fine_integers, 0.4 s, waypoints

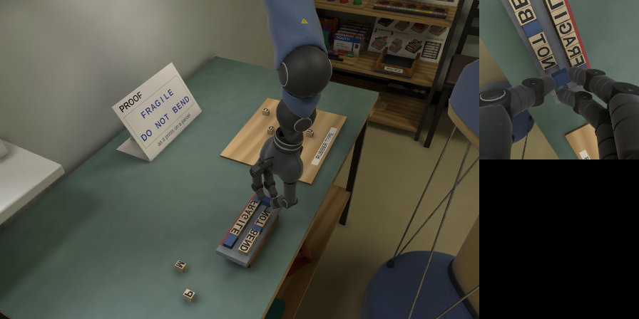R 648 -34 106, 15 -11 -98, 44 -88 17, 8, tips 0 -17 176, 15 20 179, -15 9 175. Camera 783 595 797, -7 -75 -66, -99 14 -4
64824,-3433,10606,29132,6922,1843,820,0,-1653,17554,1517,1981,17853,-1517,853,17509

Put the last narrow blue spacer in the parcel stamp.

64699,-3439,10255,29133,6905,1838,0,0,-861,17262,1517,481,17353,-1517,841,17513
